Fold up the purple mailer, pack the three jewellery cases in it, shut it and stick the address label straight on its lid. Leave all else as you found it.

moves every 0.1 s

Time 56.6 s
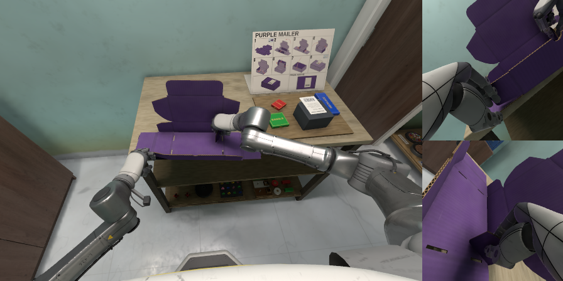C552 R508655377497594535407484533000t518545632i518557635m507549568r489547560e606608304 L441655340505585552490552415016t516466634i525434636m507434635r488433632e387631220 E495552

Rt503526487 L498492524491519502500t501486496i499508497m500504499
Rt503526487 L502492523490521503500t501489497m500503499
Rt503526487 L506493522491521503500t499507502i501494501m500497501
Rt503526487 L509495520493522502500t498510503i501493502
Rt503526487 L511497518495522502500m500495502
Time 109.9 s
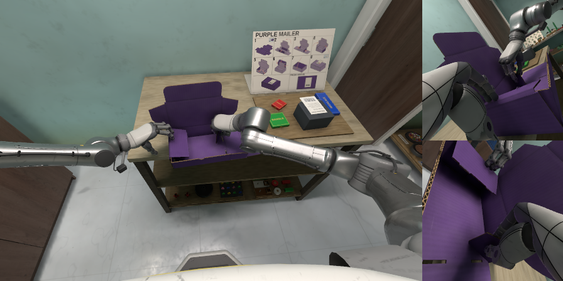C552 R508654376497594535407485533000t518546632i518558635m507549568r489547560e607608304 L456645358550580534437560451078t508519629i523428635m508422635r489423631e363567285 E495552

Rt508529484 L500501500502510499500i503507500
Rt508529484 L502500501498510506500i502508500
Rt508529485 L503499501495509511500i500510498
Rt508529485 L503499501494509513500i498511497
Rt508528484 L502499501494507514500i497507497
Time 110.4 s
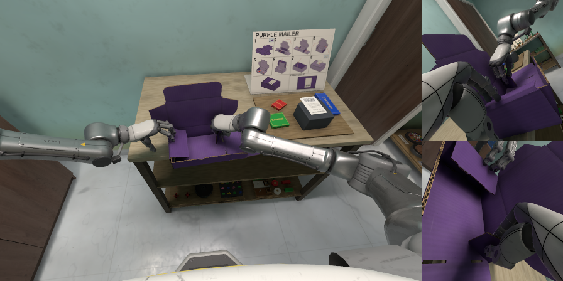C552 R508655376497594535407485533000t518545632i518557635m507549568r489547560e607608304 L456645359547585522423552463077t507520629i527433636m508422635r489423631e367558293 E495552

Rt508529484 L501499501494502515500i496504498
Rt508529484 L501500500493498515500i497501499
Rt508528485 L502499500492496515500i497501498
Rt508528485 L502499500493495515500i498501498
Rt508528485 L501499500493494515500i500501499
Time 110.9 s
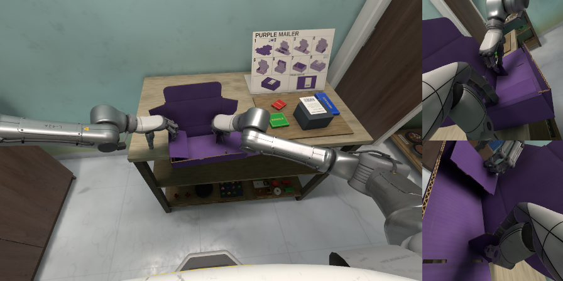C552 R508655376497594535407484533000t518546632i518558635m507549568r489547560e607608304 L457644359522597510414524456078t507520629i523431634m508422635r489423631e367557294 E495552

Rt508528485 L500499500493493514500i502502500
Rt508528485 L501500500495490511500i503505501
Rt508528485 L501501499496487508500i502507500
Rt508528485 L500501497497485506500i502507500
Rt508528485 L500502497497484506500i501508499
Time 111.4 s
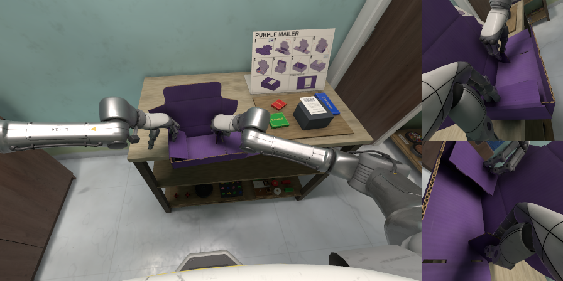C552 R508655376497594535407484533000t518546632i518558635m507549568r489547560e606608304 L457643359504600503422504437078t507520629i526432636m508421635r489421631e368566293 E495552

Rt508528485 L500503497497483505500i499507499r500503499
Rt508528485 L500503497497483505500i497504498r500505499
Rt508528485 L499503497497483505500i497497499r500507499
Rt508528485 L498504497497483505500i498493500
Rt508528485 L498504498497483505500r499508499
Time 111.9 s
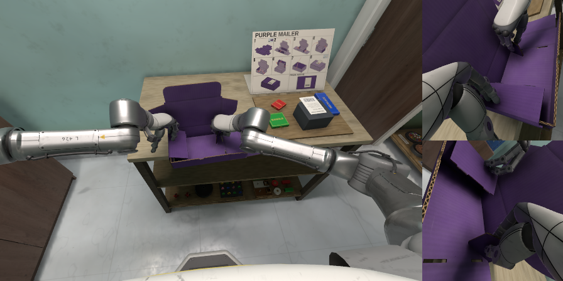C552 R508655376497594535407484533000t518546632i518558635m507549568r489547560e606608304 L458642358495600498445496417078t507520629i524434635m509418635r490421631e371573294 E495552

Rt508528485 L498505498497483505500i500498501r499503500
Rt508528485 L498505498498483504500
Rt508528485 L498505497499482504500i501501500
Rt508528485 L497505497500482504500m498505500e511510507
Rt508528485i506470484 L498505497501482503500e512510507
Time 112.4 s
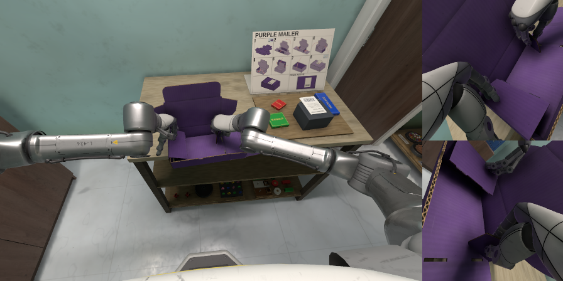C552 R508655376497594535407484533000t518546632i518558635m507549568r489547560e606608304 L459641357491599496473493404080t507520629i525432635m510416635r489424631e376579298 E495552

Rt508528485 L498506497501482503500
Rt508528485 L498506496500482503500
Rt508528485 L498506496500482503500
Rt508528485 L498506497500482503500
Rt508528485 L498507497500482503500
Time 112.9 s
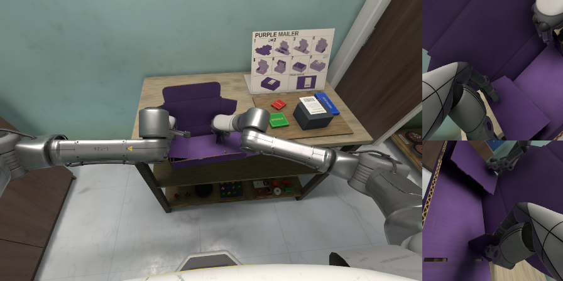C552 R508655376496594535407484533000t518546632i518558635m507549568r489547560e606608304 L460641357489599497504497400081t507520629i525432635m511415635r489424631e384585301 E495552

Rt508528485 L498507496500484503500
Rt508528485
Rt508528485
Rt508528485 Li500501500
Rt508528485 L498507497498499500500i499501500
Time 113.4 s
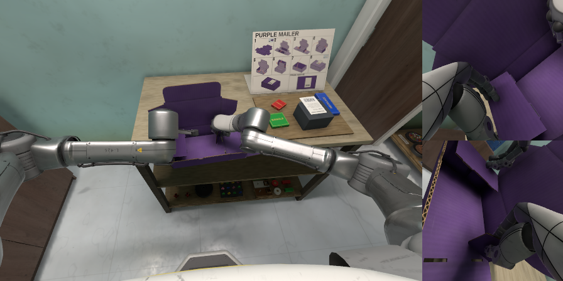C552 R508655376497594535407484533000t518546632i518558635m507549568r489547560e606608304 L461641356486599497518500402079t507520629i525432635m509419635r489424631e388588303 E495552

Rt508528485 Li499502500
Rt508528485
Rt508528485 Li500492500m501489500
Rt508528485 Li499487502m501485502
Rt508528485 Li498485502m500485502
Rt508528485 Li496485502m499485502
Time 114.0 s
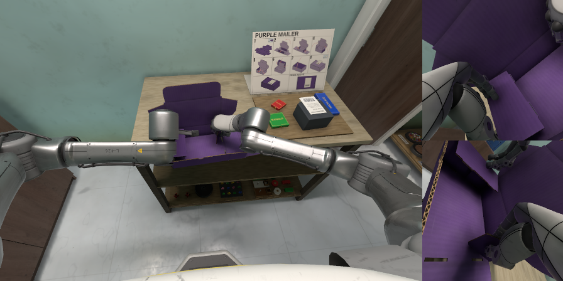C552 R508655376497594535407484533000t518545632i518558635m507549568r489547560e606608304 L461641356486599497518500402085t507520629i523426636m508412635r489424631e388589303 E495552

Rt508528485 L497507501i496485501m499485501
Rt508528485 Li497485501m499485501
Rt508528485 Li500485501m500485500
Rt508528485 Li504485501m502485500
Rt508528485 Li506485500m504485499
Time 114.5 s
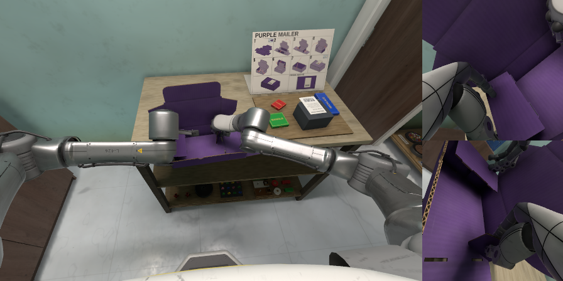C552 R508655376497594535407484533000t518545632i518558635m507549568r489547560e606608304 L461641356486599497518500402097t507520629i521418637m508396635r489424631e388589303 E495552

Rt508528485 Li507485500m505485498
Rt508528485 Li507486500m504485497
Rt508528485 Li507486499m502485496
Rt508528485 Li504485498m499485496
Rt508528485 Li500485498m496489497
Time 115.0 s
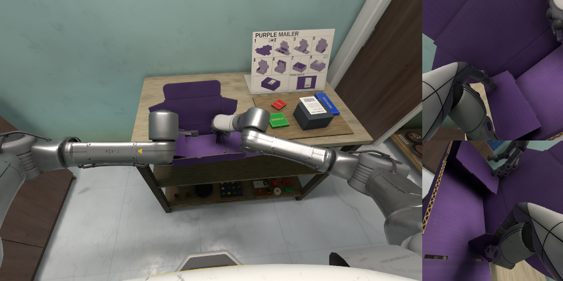C552 R508655376497594535407484533000t518545632i518557635m507549568r489547560e606608304 L460642356486599497519500402104t507520629i530400636m512372631r489424631e388589303 E495552

Rt508528485 Li495485497m493494500
Rt508528485 Li493489498m496504503
Rt508528486 L499502499i493495499m498510505
Rt508528486 L500502495i494504501m500511504
Rt508528486 L501502492i497507503m500511504e499498501
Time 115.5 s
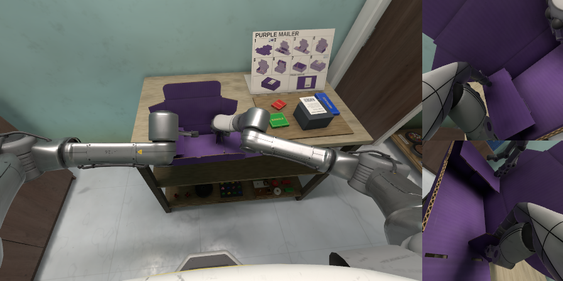C552 R508655376497594535407484533000t518545632i518557635m507549568r489547560e607608304 L461642355486599497519500402104t507520629i520389634m507372633r489424631e388589302 E495552

Rt508528485 L501503490i502509503
Rt508528485 L501503490i507511503
Rt508528485 L502503490i508502501
Rt508528485 L502503491i508494498m499507502
Rt508528485 Li507494498m499507502
